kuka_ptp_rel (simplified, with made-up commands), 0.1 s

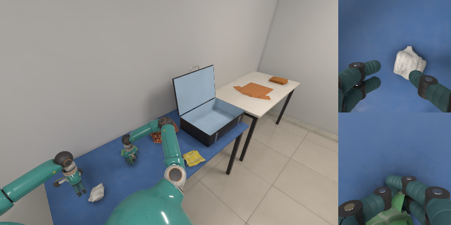R joints 133 64 -118 100 -73 61 144, 533 -202 20, 0 -1 -100, 0 100 -1, 0, tips 0 0 143, 12 -2 143, -12 4 147. L joints 138 74 -84 120 -64 89 75, 415 148 203, 1 0 -100, 100 -1 1, 35, tips 0 27 145, 12 -25 147, -12 -25 147. Torso joints 366. Base. Camera -267 97 1011, 64 -53 -56, -65 -76 -1

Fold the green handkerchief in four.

R: PTP_REL {A1 0.61, A2 0.43, A3 0.74, A4 -0.36, A5 0.86, A6 1.41, A7 -2.70}
L: PTP_REL {A1 -0.75, A2 0.41, A3 0.54, A4 -0.45, A5 0.37, A6 -1.40, A7 -0.76}
L: GRIP(34.9)
